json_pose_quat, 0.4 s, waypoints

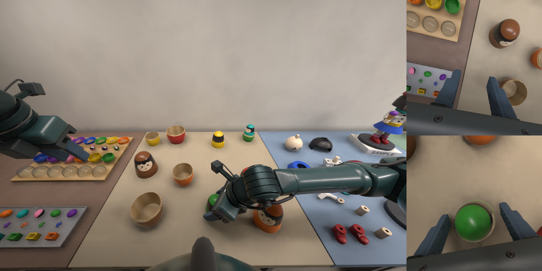R 336 -35 827, 25 40 -88, 86 -51 1, 76. L 356 319 1020, 33 0 -94, 1 -100 0, 41. Base. Head 0 36. Camera 117 0 1255, 81 0 -59, 0 -100 0
{"right": {"position": [0.336, -0.035, 0.827], "rotation": [0.117, -0.842, -0.482, -0.213], "gripper": 0.076}, "left": {"position": [0.356, 0.319, 1.020], "rotation": [0.000, -0.986, -0.004, -0.169], "gripper": 0.041}, "base": [0.000, 0.000, 0.000], "head": [0.000, 0.628]}

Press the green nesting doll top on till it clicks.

{"right": {"position": [0.335, -0.035, 0.820], "gripper": 0.049}}
